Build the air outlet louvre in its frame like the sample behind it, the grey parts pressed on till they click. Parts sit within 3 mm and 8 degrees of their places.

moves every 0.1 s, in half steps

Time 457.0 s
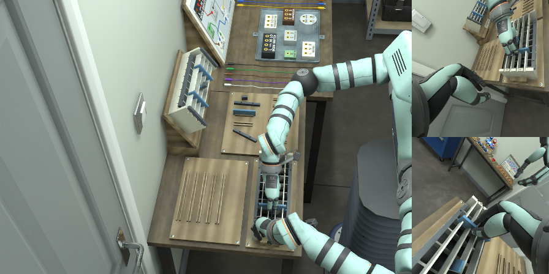C550 R533858481503600499485500401007t512529605i518549606m503549606e565816571 L523833437500600501567500426014t513474604i518447606m503447606e599797380

Rt500495500i500506500m500506500
Rt500491499i500510499m500510499
Rt501490499i500510499m500509499
Rm500506500
Rt501496500i500503500
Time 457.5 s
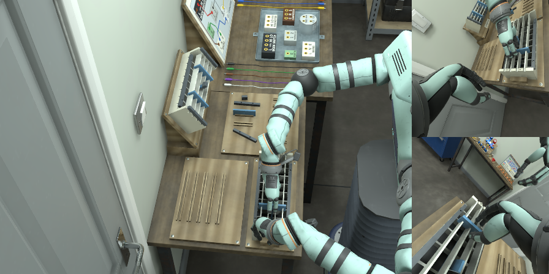C550 R533858481503600499485500401027t513519604i518560605m503559605e565816571 L523833437500600501567500426014t513474604i518447606m503447606e599797380

Rt500499500
hold
R504492502
R504488502
R501480503
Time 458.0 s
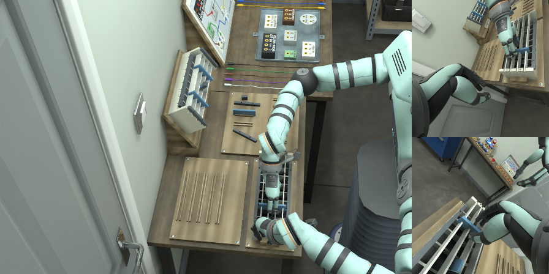C550 R533857481503600499485500401028t513519605i518560605m503560605e565815571 L523833437500600501567500426014t513474604i518447606m503447606e599797380

R502472505
R500472522
R496476543e501486537
R492484572497500501500e505494559
R489492596
